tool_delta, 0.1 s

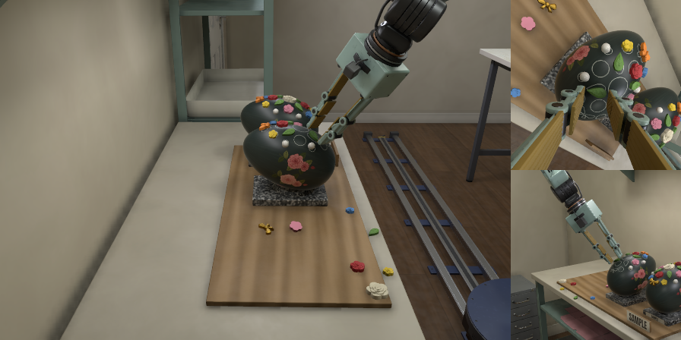R 158 377 1029, -42 83 38, -45 -55 70, 39. Base. Camera 1446, 0 43 90, 100 1 0

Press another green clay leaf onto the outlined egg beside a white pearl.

R499500500501499509500 B500500500
